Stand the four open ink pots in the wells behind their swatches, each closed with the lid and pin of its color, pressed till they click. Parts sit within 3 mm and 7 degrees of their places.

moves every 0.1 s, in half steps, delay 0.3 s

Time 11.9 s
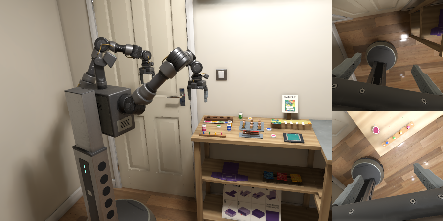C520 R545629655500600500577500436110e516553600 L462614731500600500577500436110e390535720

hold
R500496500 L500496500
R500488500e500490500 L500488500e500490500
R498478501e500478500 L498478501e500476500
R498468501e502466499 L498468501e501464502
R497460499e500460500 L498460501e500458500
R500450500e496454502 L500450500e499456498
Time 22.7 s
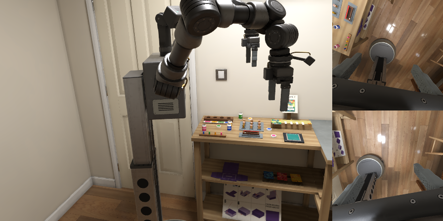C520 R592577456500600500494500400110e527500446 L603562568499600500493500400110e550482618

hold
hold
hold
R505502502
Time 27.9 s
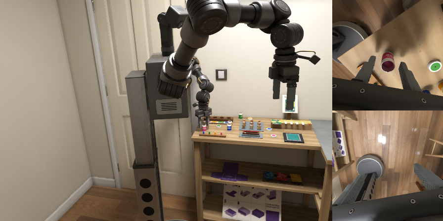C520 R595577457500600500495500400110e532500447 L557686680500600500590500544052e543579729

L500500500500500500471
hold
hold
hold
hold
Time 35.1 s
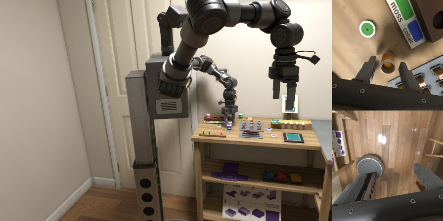C520 R595577457500600500495500400110e532500447 L604687688500600500590500544052e565580717

hold
hold
hold
L498500501
L498492501
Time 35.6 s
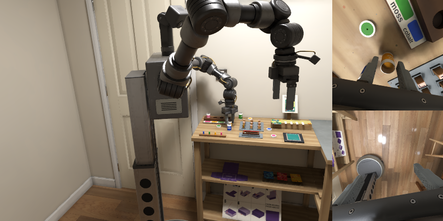C520 R595577457500600500495500400110e532500447 L604687688500600500590500544034e565580717

L499478503
L494464516
L481452536
L468454562
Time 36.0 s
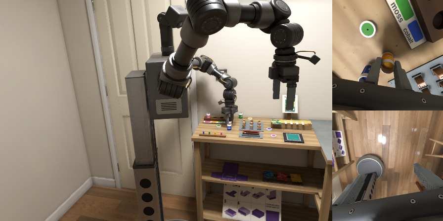C520 R595577457500600500495500400110e532500447 L604687688500600500590500544027e565580717

L458464581
L453476594
L452484597
L454488596
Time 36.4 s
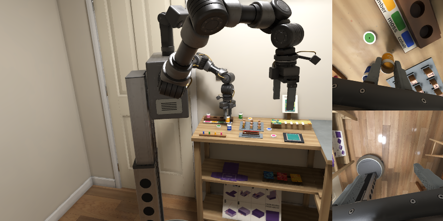C520 R595577456500600500495500400110e532500447 L601678696500600500590500544027e557575722

L454490591
L462494575
L473500553
L487502530
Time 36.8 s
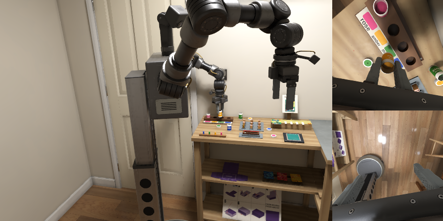C520 R594577457500600500495500400110e532500447 L591674716500600500590500544027e541572730

L494502511
hold
hold
hold
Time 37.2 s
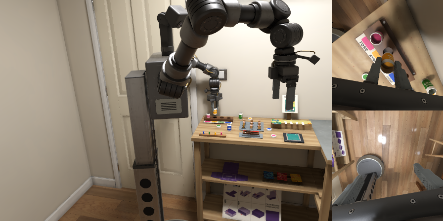C520 R594577457500600500495500400110e532500447 L585674728500600500590500544027e534571732

L502514499
L504528498
L502532499
L500530500500498500500
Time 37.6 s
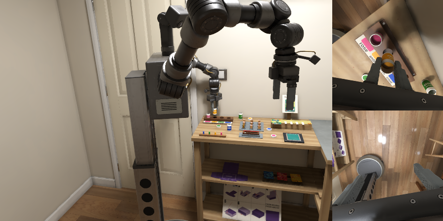C520 R595577457500600500495500400110e532500447 L585674728500600500590500544027e534571732

L500528500e516504496
L500528500
L500524500
L497520499
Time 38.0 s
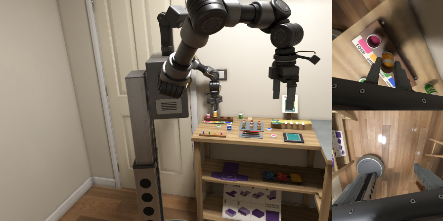C520 R595577457500600500495500400110e532500447 L585680728500600500590500544027e537573731

L500510500
hold
L500500500
hold
